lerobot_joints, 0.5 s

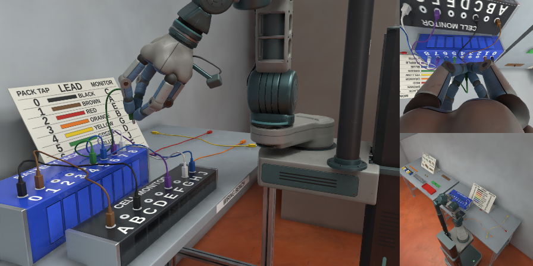R joints -65 -29 -2 113 53 47 -7, 308 477 245, 53 17 -83, 45 77 44, 4, tips 0 -6 157, 10 0 158, 0 17 155, -17 0 155. Torso joints 593. Base. Camera -119 1043 360, 45 -87 -23, -89 -46 -1
{"j1.pos": -65.5, "j2.pos": -28.6, "j3.pos": -2.3, "j4.pos": 112.6, "j5.pos": 52.9, "j6.pos": 47.1, "j7.pos": -7.2, "grip.pos": 2, "thumb_x.pos": 0.0, "thumb_y.pos": -5.6, "thumb_z.pos": 156.6, "index_x.pos": 10.4, "index_y.pos": 0.0, "index_z.pos": 157.6, "middle_x.pos": 0.0, "middle_y.pos": 17.0, "middle_z.pos": 155.4, "ring_x.pos": -16.9, "ring_y.pos": 0.0, "ring_z.pos": 155.4, "t1.pos": 593.0, "forward.pos": 0.0, "left.pos": 0.0, "turn_left.pos": 0.0}

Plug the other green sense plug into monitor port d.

{"j1.pos": -71.4, "j2.pos": -30.3, "j3.pos": 15.0, "j4.pos": 123.7, "j5.pos": 53.1, "j6.pos": 32.5, "j7.pos": 20.2, "grip.pos": 0, "thumb_x.pos": 0.0, "thumb_y.pos": 15.1, "thumb_z.pos": 142.3, "index_x.pos": -22.8, "index_y.pos": 0.0, "index_z.pos": 132.9, "middle_x.pos": 0.0, "middle_y.pos": -11.9, "middle_z.pos": 136.8, "ring_x.pos": 11.9, "ring_y.pos": 0.0, "ring_z.pos": 136.7, "t1.pos": 593.1, "forward.pos": 0.0, "left.pos": 0.0, "turn_left.pos": 0.0}
